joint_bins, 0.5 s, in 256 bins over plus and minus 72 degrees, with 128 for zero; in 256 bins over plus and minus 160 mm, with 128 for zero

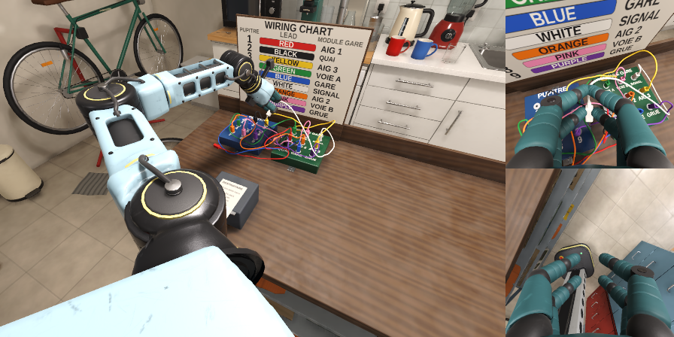R joints 117 72 -101 119 -76 99 -29, 397 -284 195, 0 0 -100, -23 -97 0, 25, tips 19 -20 131, 19 20 131, -19 20 131, -19 -20 131. L joints 86 109 -87 90 -91 46 -86, 426 689 162, 64 26 -73, 38 -93 0, 0, tips 19 3 131, 19 -7 132, -19 -12 130, -19 10 130. Torso joints 680. Base. Head 66 44. Camera 85 77 535, 29 66 -69, 92 -40 0

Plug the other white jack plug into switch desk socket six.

128 128 128 128 128 128 128 56 128 128 128 128 128 128 128 128 128 128 128 128 120 122 109 117 124 93 139 0 128 128 128 128 128 128 128 128 128 128 128 128 128 128 128 128 128 128
